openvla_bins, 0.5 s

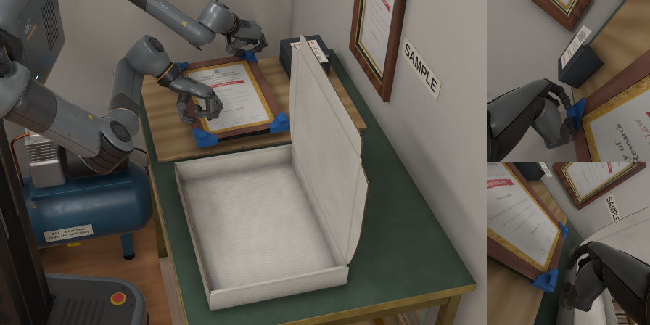R -104 -99 1826, 12 92 38, 99 -12 -1, 14, tips 18 25 107, 26 67 109, 6 44 74, -13 41 67. L 12 -319 2124, -7 48 88, -89 37 -27, 6, tips 16 -30 107, 25 -60 109, 6 -45 63, -14 -42 56. Camera 2077, 0 -75 -67

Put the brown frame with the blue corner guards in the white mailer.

130 138 134 128 128 128 40 128 128 128 128 128 128 128 128 128 128 128 128 128 128 128 128 128 128 0 127 129 129 128 129 128 128 128 128 128 127 128
